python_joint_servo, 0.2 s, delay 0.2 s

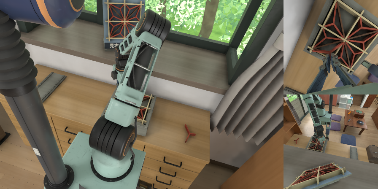R joints 8 47 32 102 -34 41 -94, 510 143 138, -1 2 -100, -70 -72 -1, 5. Torso joints 285. Base. Camera -272 -111 934, 71 11 -69, 26 -96 12
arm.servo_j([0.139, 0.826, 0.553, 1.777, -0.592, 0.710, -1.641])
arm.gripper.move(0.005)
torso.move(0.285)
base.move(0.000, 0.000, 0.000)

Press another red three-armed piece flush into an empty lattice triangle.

arm.servo_j([0.152, 0.838, 0.559, 1.782, -0.591, 0.685, -1.651])
arm.gripper.move(0.000)
